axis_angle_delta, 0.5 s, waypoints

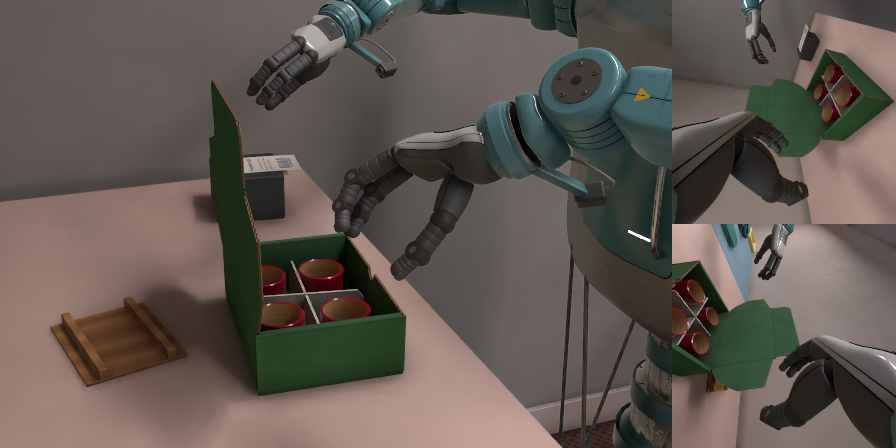R 542 -231 246, 73 2 -68, 35 85 40, 58, tips 15 10 124, 21 83 126, 4 83 125. L 519 178 213, 62 7 -78, -35 92 -19, 58, tips 15 -10 125, 21 -84 125, 4 -84 125. Base. Camera 733 835 525, -24 -89 -39, -97 26 0

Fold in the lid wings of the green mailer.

right position: 5.4 3.6 -3.5; rotation: -0.39 -0.49 0.78 34.8; gripper: 5.8; thumb: 0.0 0.0 0.0; index: 0.0 0.0 0.0; middle: 0.0 0.0 0.0
left position: 4.1 -3.1 -1.9; rotation: 0.14 -0.61 -0.78 36.1; gripper: 5.8; thumb: 0.0 0.1 0.0; index: 0.0 0.0 0.0; middle: 0.0 0.0 0.0
